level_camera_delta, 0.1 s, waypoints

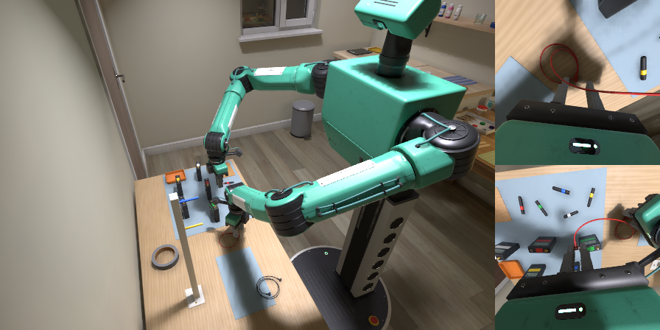R -129 790 912, 0 100 0, 43 0 -90, 12. L -49 921 765, 0 100 -1, 49 1 87, 34. Camera 1734, -1 60 80, 100 1 0

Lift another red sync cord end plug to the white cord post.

R500500500500500500488 L500500500500500500500
